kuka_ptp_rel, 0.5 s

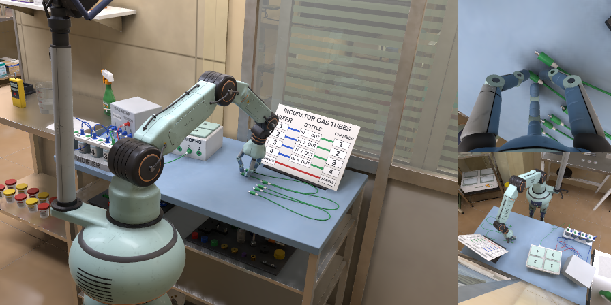R joints 15 57 66 19 57 66, 610 -105 21, 0 26 -97, -3 -97 -26, 19, tips 0 -18 146, 15 9 146, -15 9 147. Torso joints 313. Base. Camera -1013 -704 897, 84 35 -42, 41 -91 5

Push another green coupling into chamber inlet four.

PTP_REL {A1 0.00, A2 0.44, A3 -0.19, A4 0.04, A5 -0.21, A6 -0.08}
GRIP(20.3)
